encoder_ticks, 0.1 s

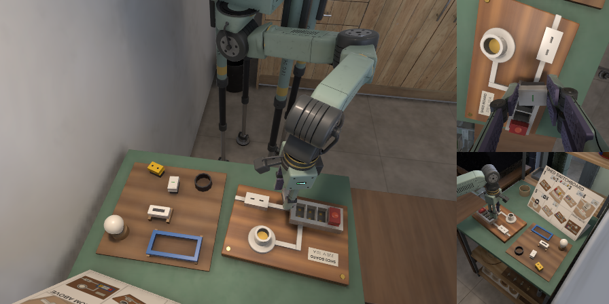R joints -89 102 79 93 76 100 50, 622 341 909, 1 -1 -100, -84 -54 0, 39. Torso joints 581. Base. Camera 947 376 1476, -52 -30 -80, -49 87 -1
1034,3210,2942,3110,2918,3186,2622,39,581,0,0,2048

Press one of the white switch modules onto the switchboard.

1004,3211,2963,3048,2934,3182,2839,30,581,0,0,2048
